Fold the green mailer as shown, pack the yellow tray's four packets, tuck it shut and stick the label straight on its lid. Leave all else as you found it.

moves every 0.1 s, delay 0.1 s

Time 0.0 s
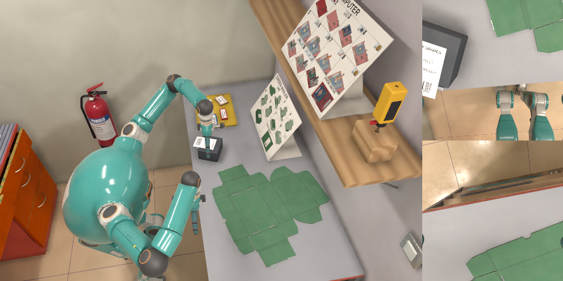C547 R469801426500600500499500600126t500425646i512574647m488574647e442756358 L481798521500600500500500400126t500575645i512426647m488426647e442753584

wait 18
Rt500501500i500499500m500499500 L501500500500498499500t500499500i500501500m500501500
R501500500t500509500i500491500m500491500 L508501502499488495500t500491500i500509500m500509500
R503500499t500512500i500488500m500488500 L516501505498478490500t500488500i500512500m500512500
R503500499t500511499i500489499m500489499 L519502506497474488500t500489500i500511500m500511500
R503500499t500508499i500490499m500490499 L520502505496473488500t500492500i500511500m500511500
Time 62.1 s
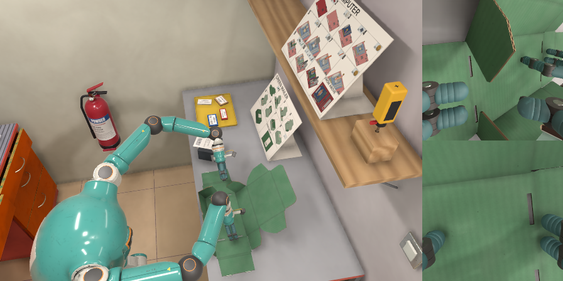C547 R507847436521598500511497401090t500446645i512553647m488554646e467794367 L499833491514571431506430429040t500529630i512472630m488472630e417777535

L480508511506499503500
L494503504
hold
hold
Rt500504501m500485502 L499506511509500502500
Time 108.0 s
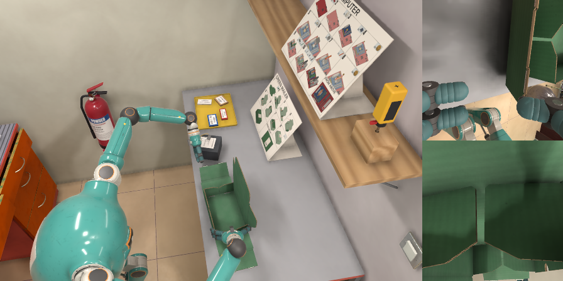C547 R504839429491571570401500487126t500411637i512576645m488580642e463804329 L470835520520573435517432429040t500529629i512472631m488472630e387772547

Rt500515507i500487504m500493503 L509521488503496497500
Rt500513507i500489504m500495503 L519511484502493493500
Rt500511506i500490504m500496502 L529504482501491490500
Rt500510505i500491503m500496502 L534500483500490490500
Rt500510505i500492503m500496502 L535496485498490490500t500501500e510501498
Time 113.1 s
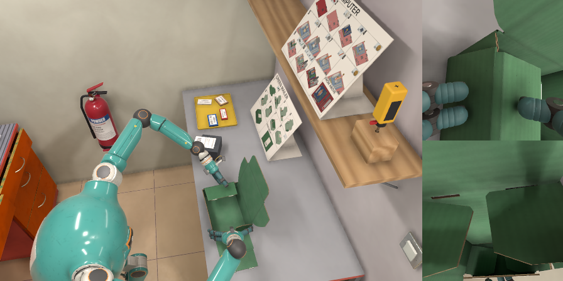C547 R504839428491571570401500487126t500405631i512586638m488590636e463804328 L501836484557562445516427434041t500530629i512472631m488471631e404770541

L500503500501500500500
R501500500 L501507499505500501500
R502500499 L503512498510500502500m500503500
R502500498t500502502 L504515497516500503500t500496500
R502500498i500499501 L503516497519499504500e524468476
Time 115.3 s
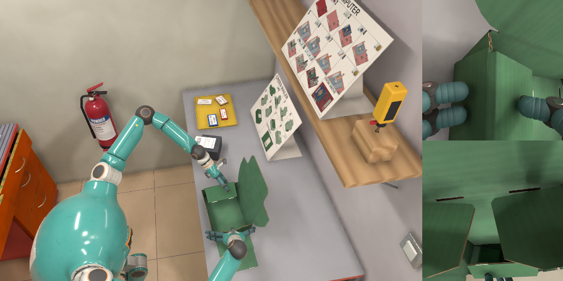C547 R505839428491571570401500488126t500399627i512602629m488606626e463804329 L502838482556574462517445418041t500530631i512472631m488470631e411759533

R503504502 L501506499502499502500e504503499
R503505503500501500500 Lt500495500m500508498
R503506504500502500500 Lm500509497
R505505504m500499500
R507505503500500499500m500498500 Lt500496499m500510496
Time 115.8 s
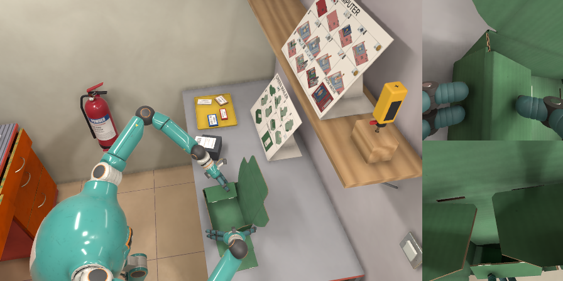C547 R506839429492570571401499490126t500398626i512603629m488606625e464804330 L502838482556575463518446418041t500528631i512472631m488469632e411760534

R507506504499498499500m500497500 Lm500511496
R504506506499495498500m500497500 L501506500
R502506505500495498500m500497500 Lt500496499m500511496
Rm500498499 Lm500512496
Rm500499498
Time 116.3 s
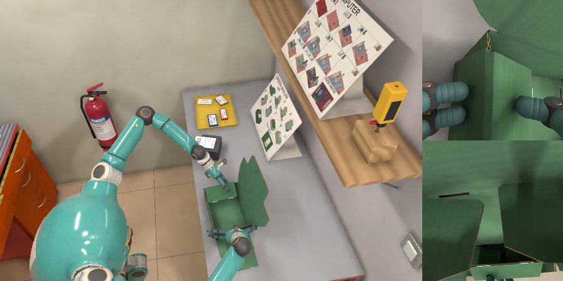C547 R507840430488571570401499484126t500398626i512603629m488608624e465804335 L502838482555575463518446418041t500529630i512472631m488469631e411760534

R502505501m500500497 Lt500496499m500512495
Rm500500496 Lm500513495
Rm500501496 Lt500496499
Rm500501496 Lt500496499
R501505501m500501495 Lm500513495
R501505501500499499500m500501495 L500502499
R501505502500497499500m500501495 L500500499m500514495e500503501
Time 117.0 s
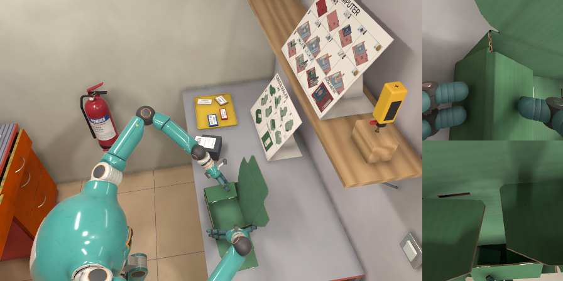C547 R507840431487571570401499483126t500398626i512603629m488611620e465805335 L502838482555575464518446418041t500530629i512472631m488470631e411760534

Rm500501496 L501498500e497503503
R501503502500498498500m500500496 L501498500e499503502
Rm500500496 Lt500495498e499501501
Ri500499500m500500496
Rm500500496 Lm500510497
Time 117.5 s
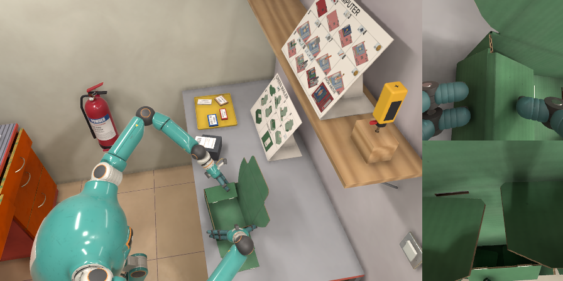C547 R507841431485571569402499480126t500398625i512603628m488613618e465805337 L502837482555576464519447417038t500528630i512472631m488474630e410761535

Rm500500496 Lm500509497
R499503501t500505503i500498502m500489510 Lt500497499
R498503500i500499501m500487512
R497503500i500498502m500489511 Lt500498499m500508498
R496504500t500502502m500495504
R497505501501501498500t500502502 Lm500507498
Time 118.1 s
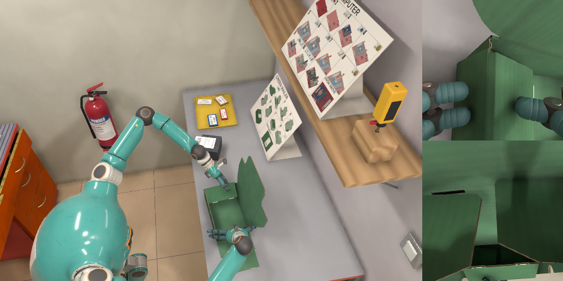C547 R506840431484571569402498480126t500401627i512600631m488605627e465805336 L502837482555576464519447417037t500528629i512472631m488474630e410761535

R497505501t500503503m500499500 Lt500499500
R497505500
Lm500506499
Rt500504503 Lt500499500
Lt500500499m500505499
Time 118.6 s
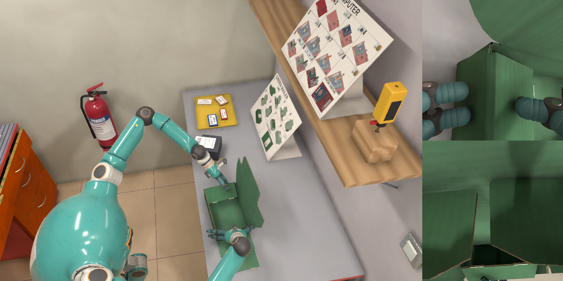C547 R505840431486570570402499481126t500402628i512599631m488604628e465805334 L502837482555576464519447417037t500528629i512472631m488474630e410761535

L501500500t500501500
Lm500504499
hold
hold
R500504501 L500505500494501500500t500500501m500503499
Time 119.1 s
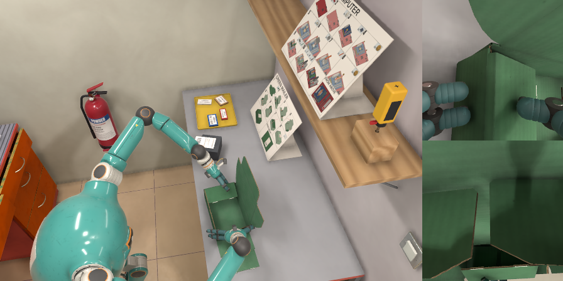C547 R505840431486570570402499481126t500403629i512599631m488604628e465805334 L502837482555576464519447417039t500529629i512472631m488474630e410761535

L499509501489501501500
R500504501t500502502 L499511501493502503500m500503500
R501503500 L499510499500503505500m500502501
L499507498m500501501
Lt500498500
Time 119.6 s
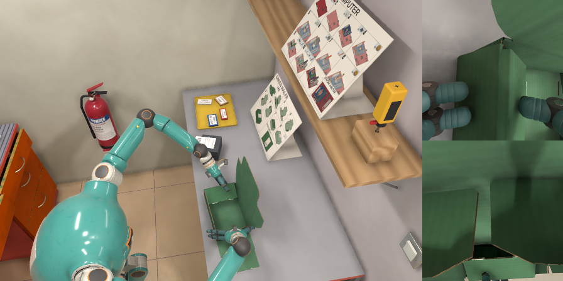C547 R506840431486570570402499481126t500403629i512599631m488604628e465805334 L502840482550574456518441422040t500530630i512472631m488474629e410767537

R500504501 L500504500500500501500m500500501
hold
Lm500499502
L500504499502500501500t500498499
L501506498509500503500
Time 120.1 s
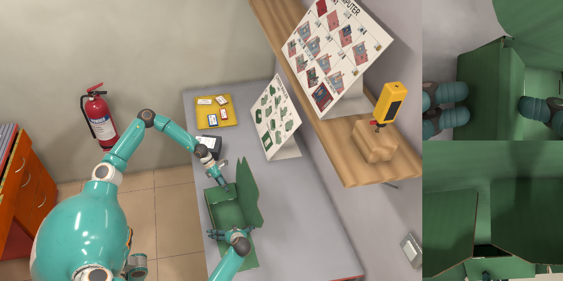C547 R506840431486570570402499481126t500403629i512599631m488604628e465805334 L501840482549575456519441421040t500530630i512472631m488473631e410767537

L502509497517500504500t500497499
L502509497521499503500
L502509498522498502500m500501500e520485480
L503509500522497499500e519494483
L504510501522497497500t500499500m500501499e520499483
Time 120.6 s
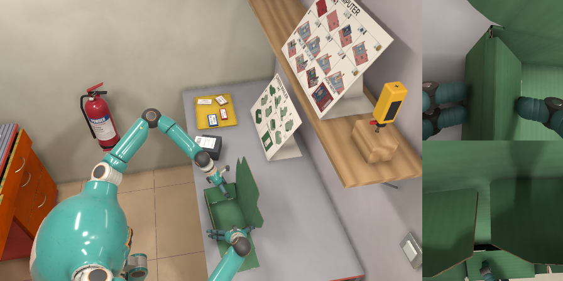C547 R506840431486570570402499481126t500403629i512599631m488604628e465805334 L502844481547587484522471407039t500528629i512472631m488472632e419759528

L504509501522498496500e520503484
L503508500520498496500e520506484
L502504500513499497500
L501502500t500500501
hold
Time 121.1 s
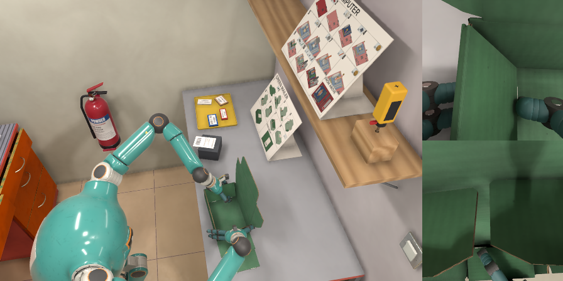C547 R506840431486570570402499481126t500403630i512599631m488604628e465805334 L503848481553584513523500403039t500528629i512472631m488472631e428760520

L501501501
hold
Lt500501500
L501501501
hold
L501502501
hold
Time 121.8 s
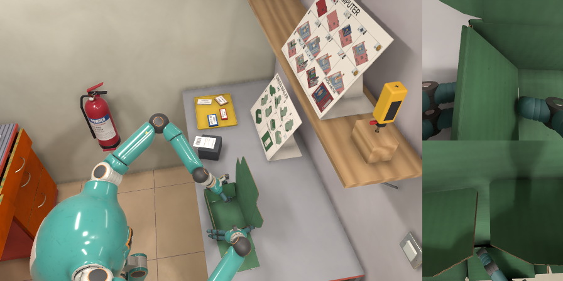C547 R506840431486570570402499481126t500403630i512599631m488604628e465805334 L503848481553584513523500403041t500530630i512472631m488472631e428760520

Lt500499500
hold
L500500501i500505500m500505500
L500499502500499500500
L500498503i500502500m500501500
L500498503t500494498i500502499m500502499
L500499504t500488495i500506497m500506497
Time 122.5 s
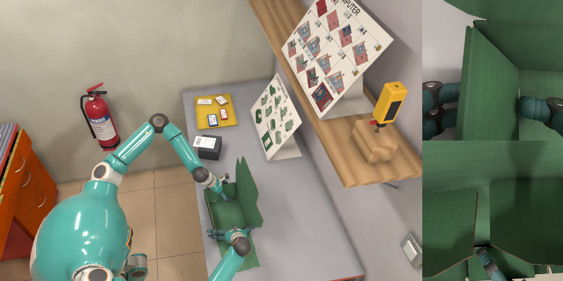C547 R506840431486570570402499481126t500403630i512599631m488604628e465805334 L503848482553584513524500403038t500530630i512475631m488475631e428760520

L499499504t500485493i500510495m500510495
L499500504t500490495
L499499504t500492498i500509497m500509497
L499499504t500495500i500507499m500507499
L499500504t500494499i500507499m500507499
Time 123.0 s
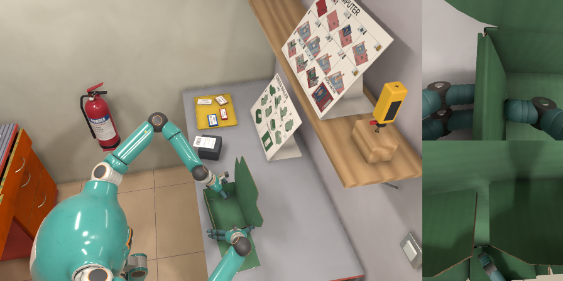C547 R506840431486570570402499481126t500404630i512599631m488604628e465805334 L503847484553584513524500403017t500517625i512483627m488483627e426760522

Lt500492498i500507498m500507498
Lt500491497i500508498m500508498
Lt500490497m500508498
L500500501t500490496i500508497m500509497
Lt500489495i500509496m500510496
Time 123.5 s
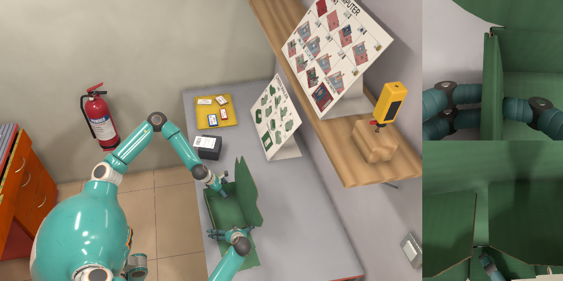C547 R506840431486570570402499481126t500403630i512599631m488603629e465805335 L502847485553584513524500403011t500515628i512487629m488487629e425760522

Lt500489495
Lt500493497i500506498m500507497
hold
hold
R501503498m500501499 Lt500492497i500507498m500508497
R502503495t500501500m500501500
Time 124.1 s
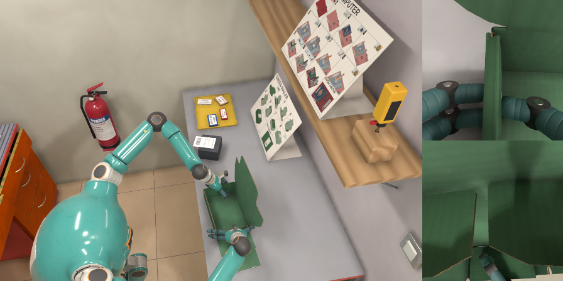C547 R506840431486570570402499481126t500403630i512599631m488603629e465805335 L502847485553584513524500403009t500514629i512487630m488488629e425760523

R505502483t500498499
R509499471t500498498
R510496467500499500500t500495496i500501499
R511496467500497500500i500502498
R512496467500495500500m500499501
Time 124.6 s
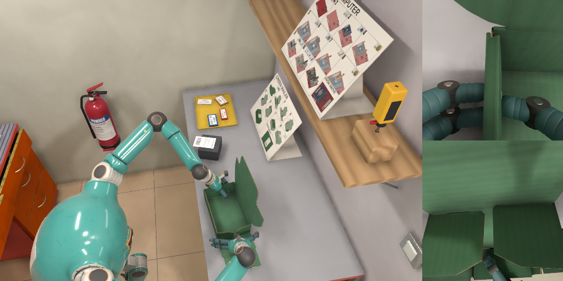C547 R509840418485571569402500480126t500401627i512600631m488603628e463805328 L502847485553584513524500403009t500514629i512488630m488488630e425760523

R511497470500495500500i500502498m500499500
R507498481500497500500t500499499
hold
hold
hold
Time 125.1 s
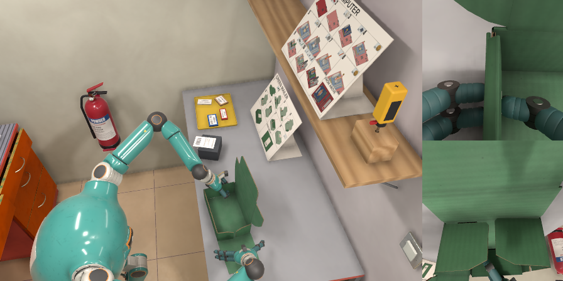C547 R513838408482570569403500474126t500399626i512601629m488601629e462803325 L502847485553584513524500403009t500514630i512488630m488488630e425760523

hold
hold
R499500501
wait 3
Rt500501501i500500501m500500501
Rt500507507i500493506m500494506
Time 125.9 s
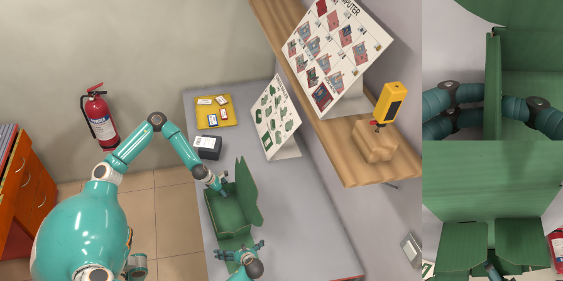C547 R512838408482570569403500474126t500398626i512601629m488601630e462803325 L502847485553584513524500403009t500514629i512488630m488488630e425760523

Rt500516514i500483512m500483512
Rt500523517i500476515m500476515
Rt500520513i500480511m500479511
hold
Ri500494503m500494503
